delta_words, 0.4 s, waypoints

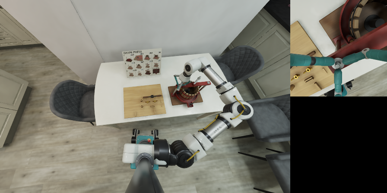R 303 799 433, -1 100 0, 58 1 -82, 17, tips 0 -15 166, 14 7 167, -13 6 167. Base. Camera 1772, 0 92 39, 100 1 0

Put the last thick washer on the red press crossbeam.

R down 1 close 2t500500501i499500500m501500500 B500500500
